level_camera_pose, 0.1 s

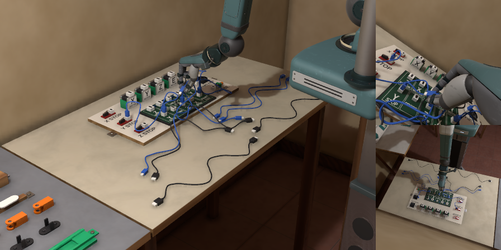R -17 758 1612, -25 97 6, -70 -22 68, 1, tips 16 34 125, 16 57 127, 7 45 66. Base. Camera 867, 0 49 87, 100 1 0
R496689653475597506430478568001t500500500i500500500m500500500 B500500500

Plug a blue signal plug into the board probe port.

R497695652475597506430478568000t501510497i502491497
